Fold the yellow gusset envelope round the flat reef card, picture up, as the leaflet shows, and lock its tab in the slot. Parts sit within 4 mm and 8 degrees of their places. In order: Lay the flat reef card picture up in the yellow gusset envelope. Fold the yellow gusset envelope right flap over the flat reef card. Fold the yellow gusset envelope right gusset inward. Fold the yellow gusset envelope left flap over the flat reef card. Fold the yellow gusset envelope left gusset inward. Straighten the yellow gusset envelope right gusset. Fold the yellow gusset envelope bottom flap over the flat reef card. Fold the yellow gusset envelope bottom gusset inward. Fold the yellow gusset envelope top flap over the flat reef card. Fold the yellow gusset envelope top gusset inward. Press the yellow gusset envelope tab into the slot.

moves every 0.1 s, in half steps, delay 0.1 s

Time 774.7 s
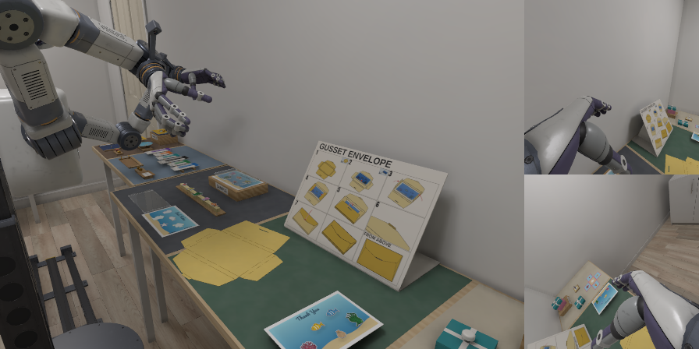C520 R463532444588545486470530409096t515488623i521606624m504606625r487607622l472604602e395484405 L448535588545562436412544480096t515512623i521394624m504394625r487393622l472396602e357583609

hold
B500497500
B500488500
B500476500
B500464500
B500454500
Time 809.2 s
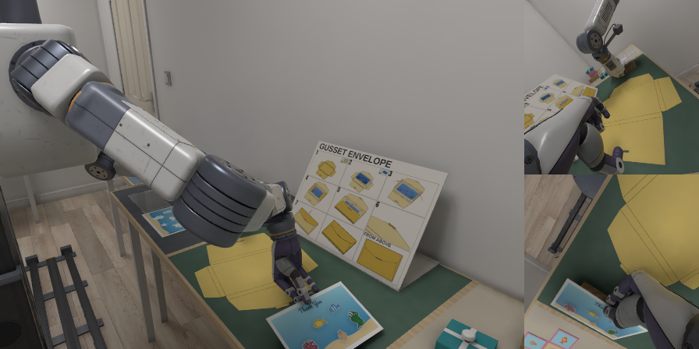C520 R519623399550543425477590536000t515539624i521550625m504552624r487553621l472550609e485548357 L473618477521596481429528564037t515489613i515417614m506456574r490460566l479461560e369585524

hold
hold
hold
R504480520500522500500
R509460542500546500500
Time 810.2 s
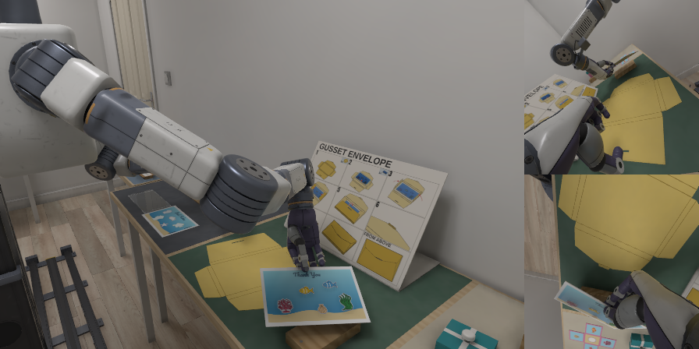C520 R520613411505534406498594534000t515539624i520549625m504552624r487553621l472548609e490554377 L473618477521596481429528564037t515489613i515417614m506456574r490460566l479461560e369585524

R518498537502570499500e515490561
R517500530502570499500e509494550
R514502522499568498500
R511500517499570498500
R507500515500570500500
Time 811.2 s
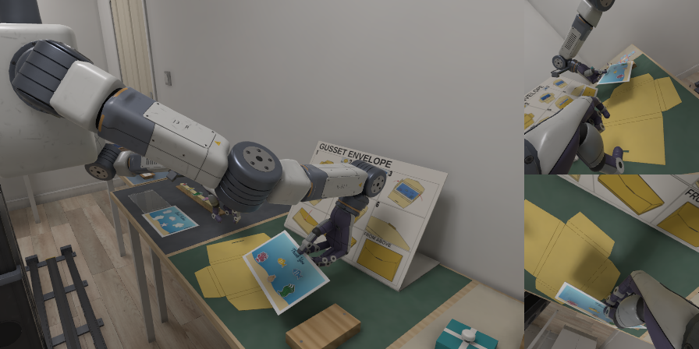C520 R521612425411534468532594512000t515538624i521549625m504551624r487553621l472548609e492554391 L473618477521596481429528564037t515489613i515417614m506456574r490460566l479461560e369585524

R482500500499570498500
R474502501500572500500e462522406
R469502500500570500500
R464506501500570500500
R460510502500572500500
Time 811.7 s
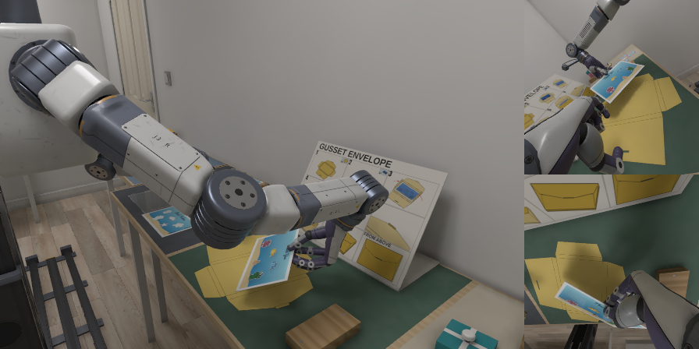C520 R516613428410535527533594490000t515538624i521549625m504551624r487553621l472548609e484559370 L473618477521596481429528564037t515489613i515417614m506456574r490460566l479461560e369585524

R454518505501572502500
R451522507501570502500
R451526510501564502500
R457524511500554500500
R463524513500544500500
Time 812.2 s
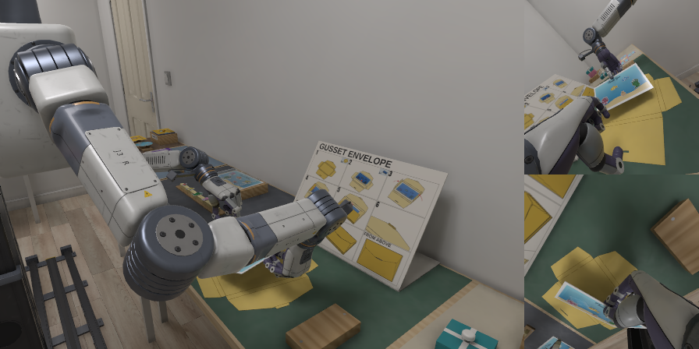C520 R505617432443534575521594473000t515538624i521549625m504551624r487553621l472548609e466563347 L473618477521596481429528564037t515489613i515417614m506456574r490460566l479461560e369585524

R472520510500534500500
R484514506501520502500
hold
Rt502514495i500497499m500495497
hold
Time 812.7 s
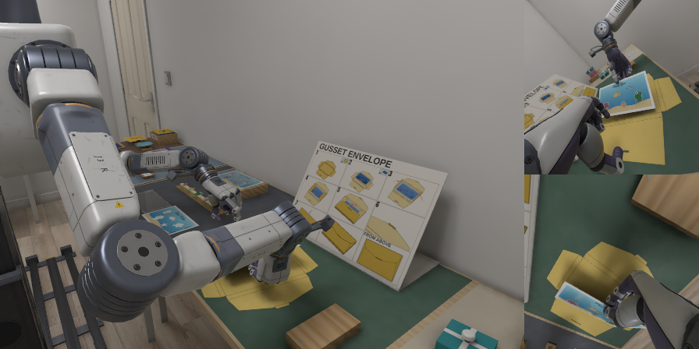C520 R500621434464534587513594469000t515538624i521549625m504551624r487553621l472548609e458564340 L473618477521596481429528564037t515489613i515417614m506456574r490460566l479461560e369585524

L500502497
R500508500501498504500 L506510485503500503500
R500518500502498509500 L514522470505502506500
R503524500503500510500 L523534457509502511500
R503524500503500510500 L528546453512500514500
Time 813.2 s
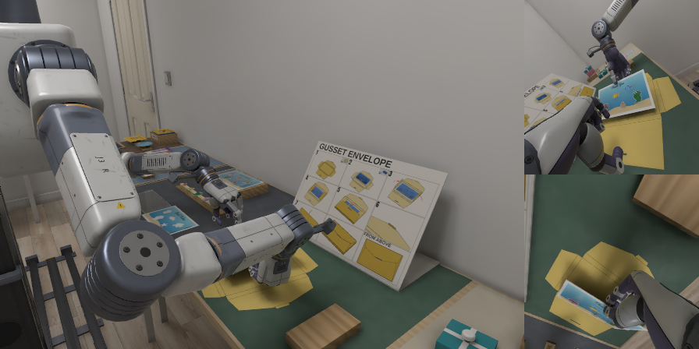C520 R500623434462532587511595470000t515539624i522550625m504551624r487553621l472548609e458565342 L474621474519597483428525565037t515489613i515417614m506456574r490460566l479461560e372586522

R502524499503500510500 L530548459514500514500
R500522500503498510500 L527544470516500515500
R500514500 L523536481514500514500
L519532489513500512500
L512532495
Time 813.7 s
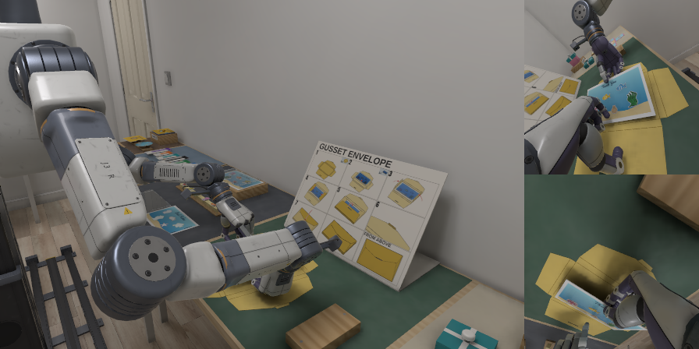C520 R500628434459526587503596472000t515539624i522550625m504551624r487553621l472548609e459568346 L481632465505600495426508567037t515489613i515417614m506456574r490460566l479461560e385585513

L504532499
L498524501
Li499497502
Li499496503
hold
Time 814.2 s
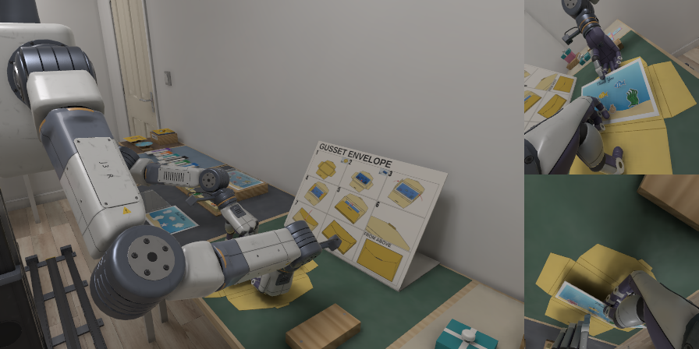C520 R500628434459527587503596472000t515539624i522550625m504551624r487553621l472548609e459568346 L483636464504600497427505568036t515489613i515420612m506456574r490460566l479461560e388584510

R498500501499502498500t501510497i499497499m500496498 Li499495504
R498494504492502488500t500503499i500499500m500498499 Li499494504
R496490508486502478500t500499500i500501500m500501500r500501500l500501500 Li499493504
R493492511479500478500t500497500i500503501m500503500r500504500l500504500 Li499492504
R493496514473500484500t500495500i500504500m500505500r500506500l499505500 Li499491504
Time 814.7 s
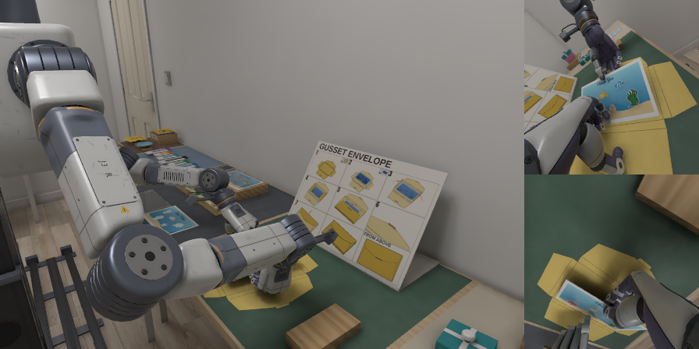C520 R500628435463534586511594468000t515538624i522551626m504552624r487553621l472549609e458567344 L483636464505600497427506568036t515490613i515421612m506456574r490460566l479461560e388585511

R499504511470500486500t500487500i500516499m500510500r500509500l499522501 Li499491504
R501508507468500487500t500490500i500515498m501513500r500509501l500519500 Li499490504
R501510502471502488500t500495500i500515498m501510501l502516499 Li499490504
R506506495473502489500i499504499m500506501r500503500l502504498 Li499490504
R510504487478500492500i499498500m500501501l500499500
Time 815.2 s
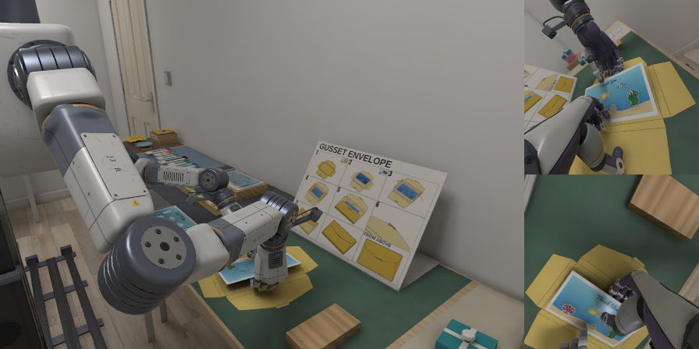C520 R499629435469559574523580445026t515527624i522568625m504567625r487567622l473570609e462565346 L482636464504600496427506568037t515489613i515419614m506456574r490460566l479461560e388585511

R513500478484500493500t500501500i500495500l499497500
R513494476484500493500m500498500r501497500 Li499491503
R513486476481500493500m500497500 Li499492502
R512470480474500491500r500499500
R510456484466500487500 Li499492501
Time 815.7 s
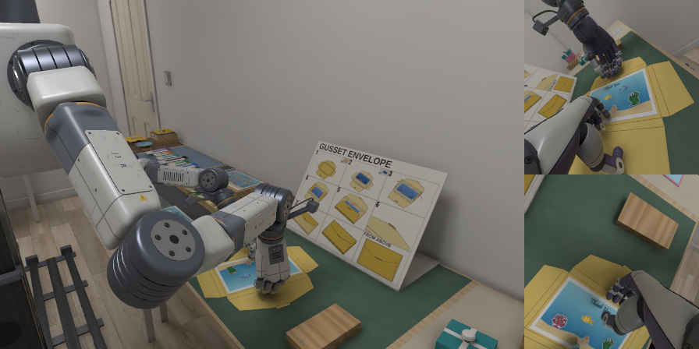C520 R501628430474574562529567432023t515528624i521565625m504567625r488566622l473568609e465564347 L482636464504600497427506568038t515489613i515416615m506456574r490460566l479461560e388585511

R508442491457500484500 Li499493501
R506442495456500482500
R504462499471500488500
R503488500 Li499494501
hold
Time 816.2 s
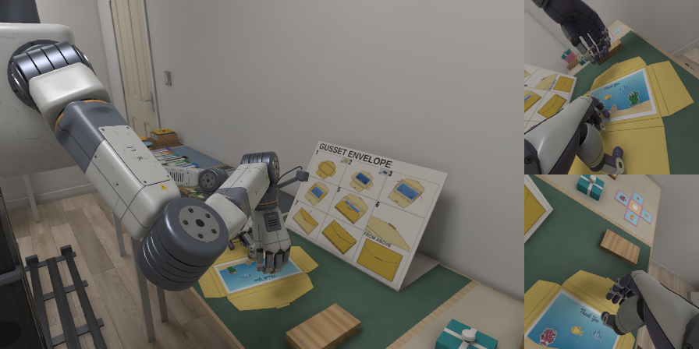C520 R503616426486592535536538415023t515528624i521565625m504566626r487566621l473568609e472563354 L482636464504600497427505568038t515489613i515416615m506456574r490460566l479461560e388585511

R503502500 Li499495501
hold
Li499495502
R504502502 Li499496502
Lt500499501
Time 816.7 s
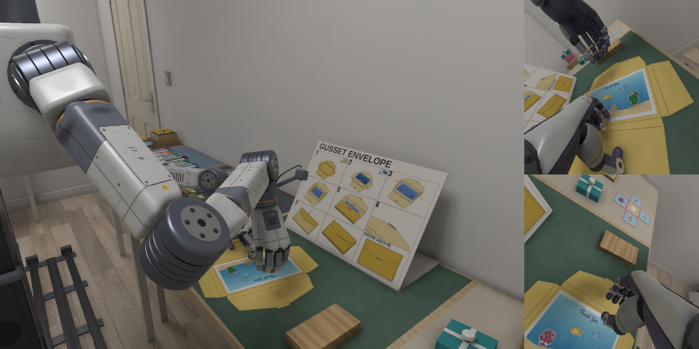C520 R503616426486593535536538414023t515528624i521565625m504566626r487566621l473568609e473563354 L482636464504600497427505568038t515489613i515416614m506456574r490460566l479461560e388585511

R504504502
Li500496502
L498516504i500497501
hold
Rt500499501i500502501m500499499
R503500500t500491502i499512502m500492494r500495498l500498500
Rt500477502i497526502m501479476r501482485l503487495 Li500498501
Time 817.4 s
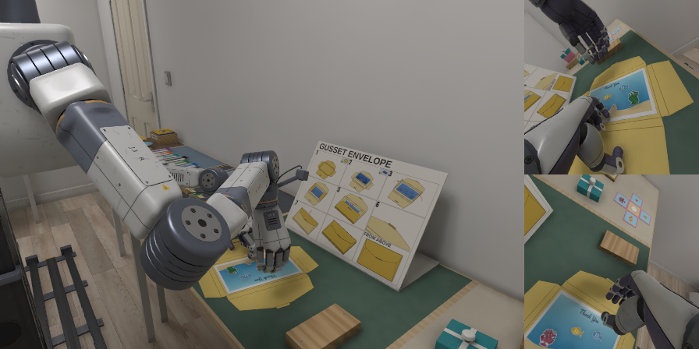C520 R503616426485593535536538415023t515528624i521566626m504566626r487566621l473568609e473563354 L482636464504600497427505568038t515489613i515416614m506456574r490460566l479461560e388585511

Rt500467500i495533499m502478459r503473463l506475481
Rt500469497i495527496m502488462r503481453l506474463 Li500499501
Rm501499476l502484461
Rm500501489r500501485l501496473
Rr500500496l500501487 Li499500502
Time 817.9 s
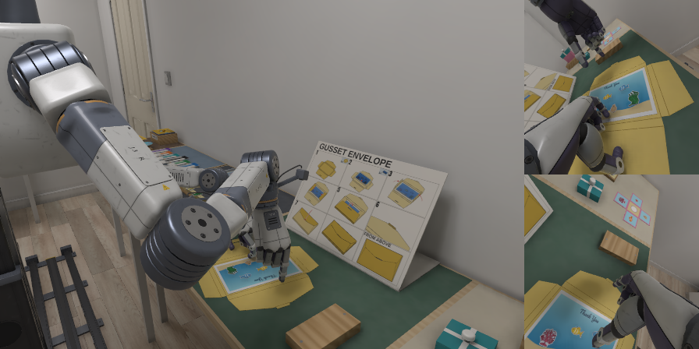C520 R503616426485593535536538415068t515491624i516604624m506543579r490539573l478538573e473563354 L482636464504600497427504568038t515489613i515416614m506456574r490460566l479461560e388585511

Rr500501495
R497502497496492498500t500515501i500489501m500500499r500501496
R485502492490476495500t500516501 L498520504t501500500
R473502486486460493500t500513499i500487499 L498522504i500500501
R461502485481446490500t500509493i500487489
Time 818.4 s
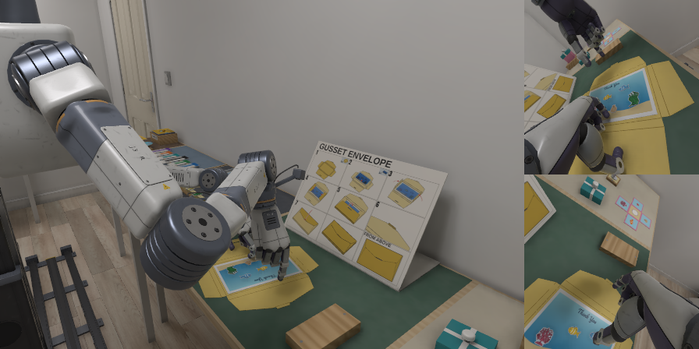C520 R502616426485594531543535416055t515500625i515596625m506543574r490540566l478539560e473562354 L482636464504600497427505568038t515490613i515417614m506456574r490460566l479461560e388585510

R456504488480438486500t500505493i500492493e506478482
R455504491482436481500t500503494i500496492
R456506495485436479500t500502494 Lt500499500
R456506501488436479500t500504499i500496499m500500499r500500499l501500499 Li500500501
R460508505489436478500t500502497i500500499m500501500r499500500l501500500
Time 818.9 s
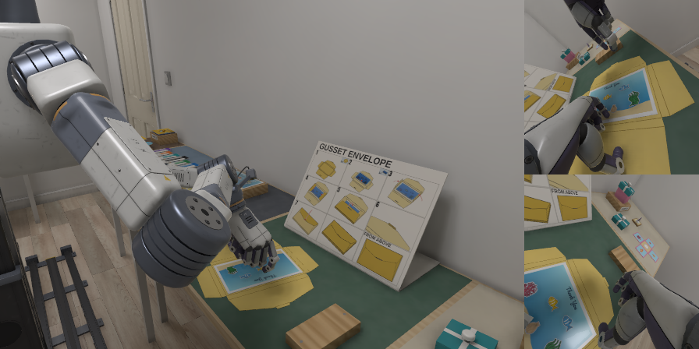C520 R490617422489599507584513448039t515509616i515583615m506543574r490540566l478539560e473558349 L482636464504600497427505568038t515490613i515417614m506456574r490460566l479461560e388584510

R464508510492436478500m500500501
R465512514495436475500m500500501 Li500501502
R463514518499436474500
R463516524502436475500e494488481
R462518527506436476500r501500500
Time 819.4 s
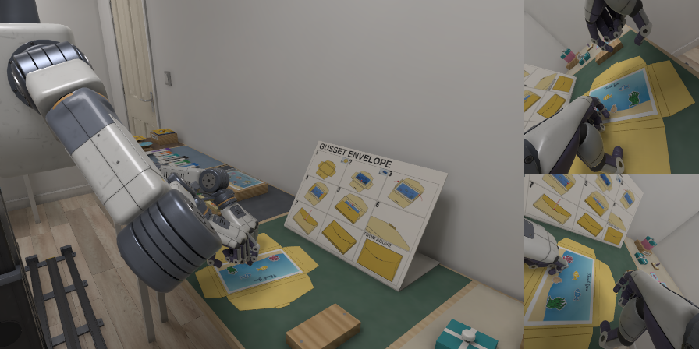C520 R480619424510600500599490503037t515511613i515583614m506544575r490540566l479539560e471556344 L482636464504600497427505568037t515489613i515417614m506456574r490460566l479461560e388585510

R462522529509436477500
R457528533510438478500 Lt500500501
R456534535510448481500
R456542535508466488500
R462544532505484496500
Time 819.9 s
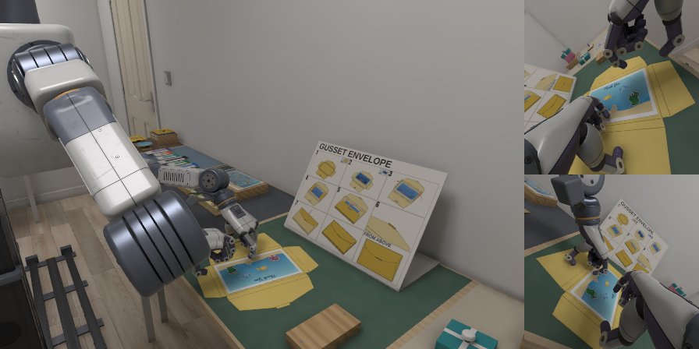C520 R469625433526595516579469553037t515511613i515583614m506544575r491540566l479539560e468555341 L482636464504600497427505568037t515489613i515417614m506456574r490460566l479461560e388585510

R472542526503494500500e488538526
R485534516e494526521
R495526507 Li499500502
R503516503
hold
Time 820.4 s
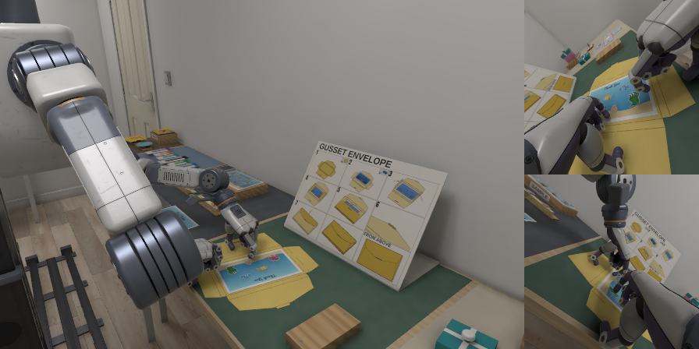C520 R462634438527594521574466558037t515511613i515583614m506544575r491540566l479539560e465563345 L482636464504600497427505568037t515489613i515418614m506456574r490460566l479461560e388585510

Rt500499501
R506506500 Li500499502
Rt501498501
R507504502 Li500499501
R511504504t501497501
R512502505
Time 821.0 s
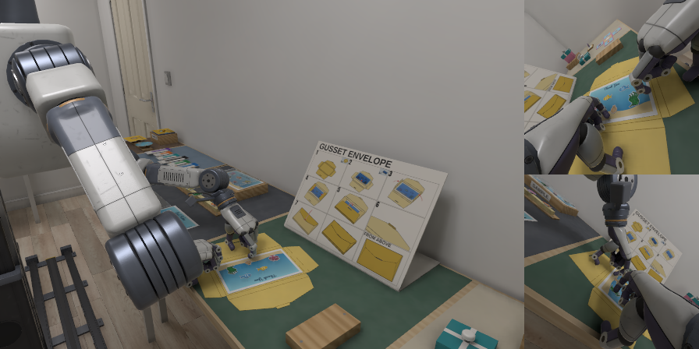C520 R462634438526594521574466558037t514511613i515583614m506544575r491540566l479539560e465563346 L482636464504600497427505568037t515489613i515417614m506456574r490460566l479461560e388585510

R512504505 Lt501499501
R512502505t502499501 Li500499502
R510498502
R510492502
R510486502t501500501
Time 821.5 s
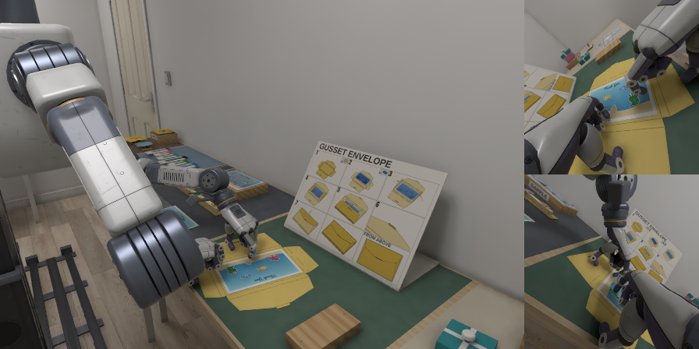C520 R463634439526594521574467558039t516509614i515583614m506544575r491540566l479539560e466563346 L482636464504600497427505568037t515489613i515417614m506456574r490460566l479461560e388585510

R512480505t500501500
R515478506t499502500 Lt501500500
R519478507t498503499 Li501499501
R525478511t498504499
R530484511t498505498
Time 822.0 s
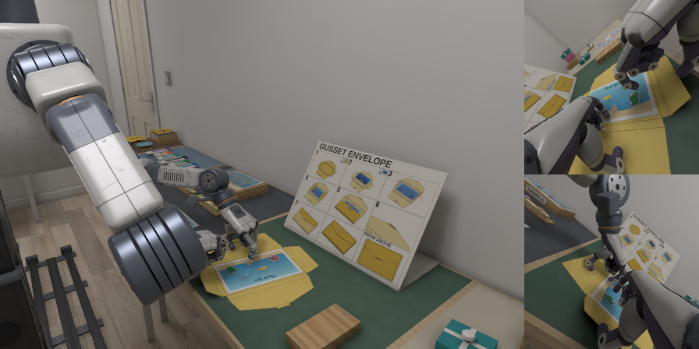C520 R465628440526594521574467558041t517508614i515583614m506544575r491540566l479539560e467561345 L482636464504600497427505568037t515489613i515417614m506456574r490460566l479461560e388585510

R533492511
R530500511t499503499
R530506511t499501500 Li499500502
R529512512
R527516511
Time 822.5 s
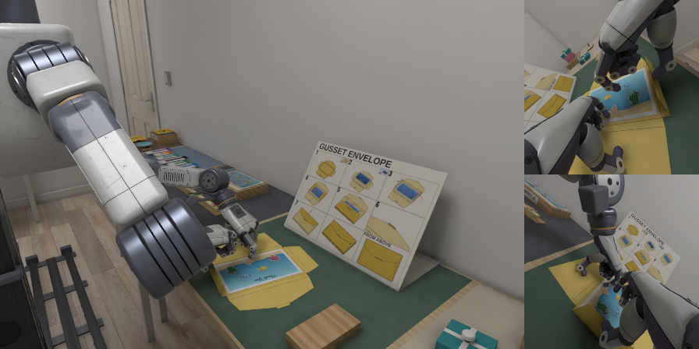C520 R473627443527594521574466558036t515513613i515583614m506544575r491540566l479539560e469559346 L482636464504600497427505568037t515489613i515417614m506456574r490460566l479461560e388585510

R521518509t499500500 Lt500500501
R515520506t500499500e506504510
R508522504 Lt500500501
R503520500t500499501
R496512498t501499501
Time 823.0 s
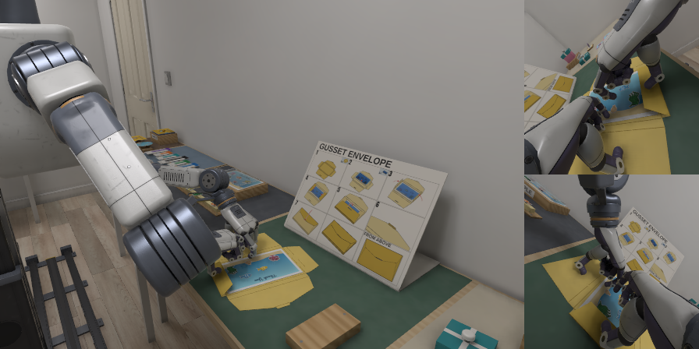C520 R476632444527594521574466558036t514512613i515583614m506544575r491540566l479539560e471560348 L482636464504600497427505568037t515489613i515417614m506456574r490460566l479461560e388585510

R490500495t501498501
R484496493
R484502493
R485510494
R490514495
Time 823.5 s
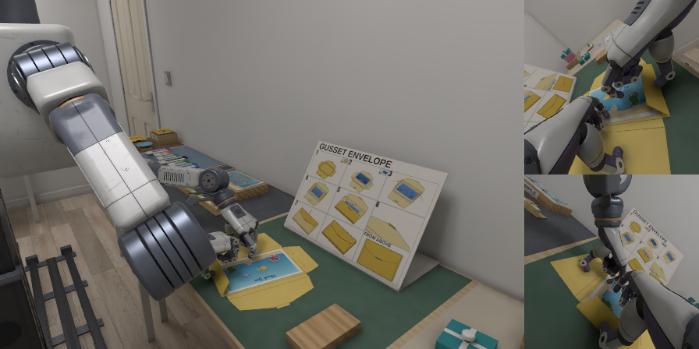C520 R472632443527594521574466558038t515510614i515583614m506544575r491540566l479539560e469561347 L482636464504600497427505568037t515489613i515417614m506456574r490460566l479461560e388585510

R495514497
R499512498
R504508502t500501499
R508506504 Li500499502
R511502504
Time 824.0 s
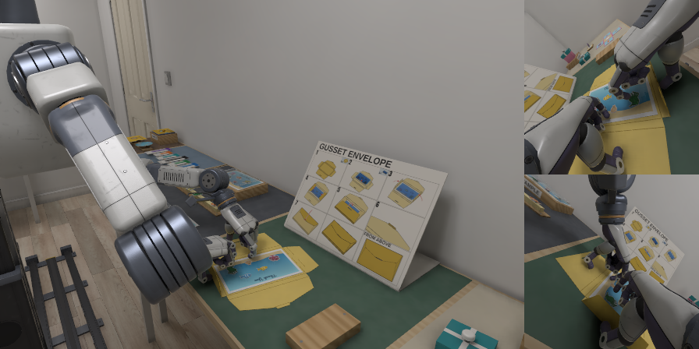C520 R471634442527594521574466558037t515511613i515583614m506544575r491540566l479539560e468562347 L482636464504600497427505568037t515489613i515417614m506456574r490460566l479461560e388585510

R510498502
R507496502t500500501
R507494502
R507494502
R508494504
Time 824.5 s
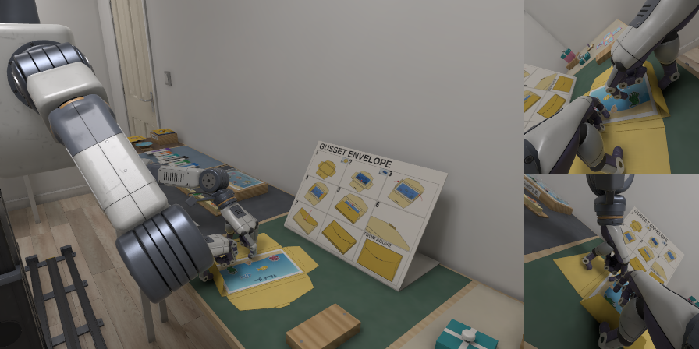C520 R472633442527594521574466558039t516509614i515583614m506544575r491540566l479539560e468562347 L482636464504600497427505568037t515489613i515417614m506456574r490460566l479461560e388585510

R510496505
R512496505
R515496506t499504499
R516498507t498505499
R516502507t498506498 Lt501501501
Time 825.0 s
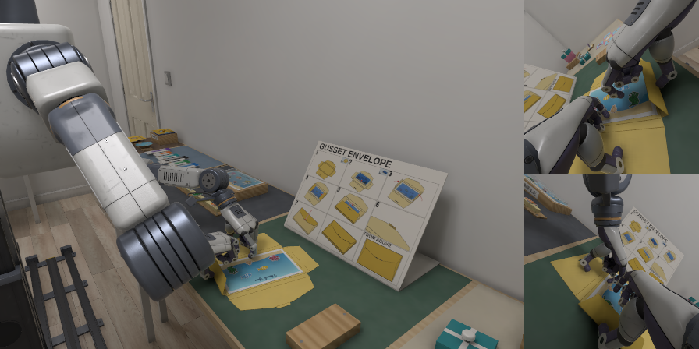C520 R473632443526594520574467558041t516508614i515583614m506544575r491540566l479539560e469561347 L483636464504600497427505568037t515489613i514417614m506456574r490460566l479461560e388585510

R516504507t498506498 L495522504502500506500i501499501
R519508507t498506498 L494522502
R519512507
R512514505t499502500
Rt500500501 Lt501502500
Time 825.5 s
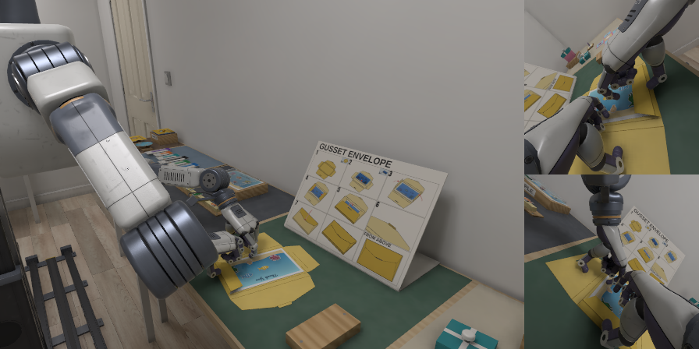C520 R476633444527594520574467558034t514515612i515583614m506544575r491540566l479539560e470561348 L483636464503600498426504567037t515489613i515417614m506456574r490460566l479461560e388585510

Rt501499501
Rt501498501 Li502500502
Rt501497501
R504504502t501496501
R505504503500498500500t501495501
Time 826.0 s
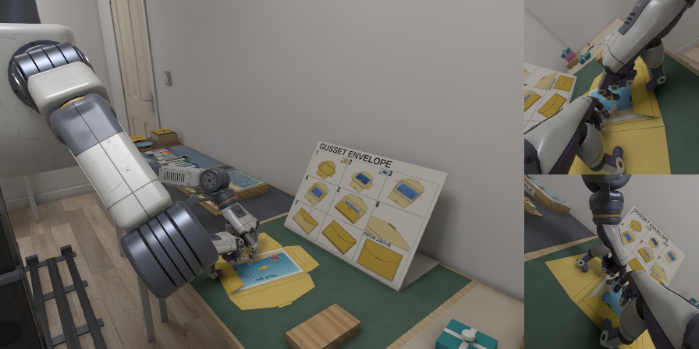C520 R476633444527594521574466558034t514515612i515583614m506544575r491540566l479539560e469561348 L483636464504600497426505567037t515489613i515417614m506456574r490460566l479461560e388585510

R505504503t502495501 Lt500502501i501500502
Rt502495501
hold
Rt502495501
hold
R500492494 Lt499501500
R500470487e510476487
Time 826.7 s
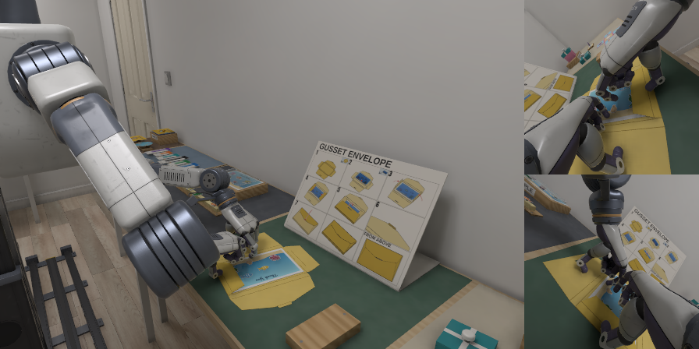C520 R477633445527594521573466559037t515512613i515583614m506544575r491540566l479539560e470561348 L483636464504600497426504567037t515489613i515417614m506456574r490460566l479461560e388585510

R517446480498502504500t500499500 Li501500502
R547434476492506512500t499502500
R575438481483510523500t499503500
R593450492476512531500
R600468510474510535500
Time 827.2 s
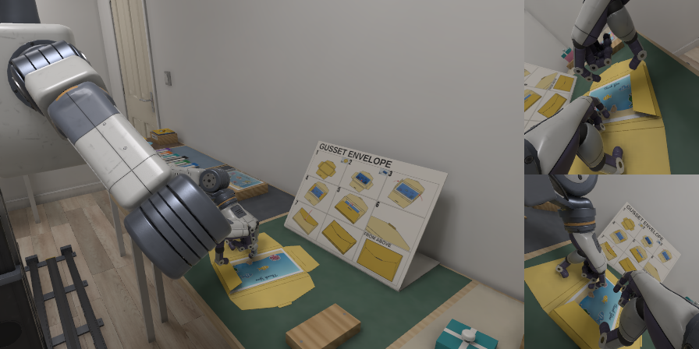C520 R485620440519597514578476557039t515510614i515583614m506544575r491540566l479539560e475549343 L483636464504600497426505567037t515489613i515417614m506456574r490460566l479461560e388585510

R603490528474504538500
R600506544475500539500e552494571
R598516554477498538500e552504589
R595526556479498534500e546514600
R589536556482496528500e537520605
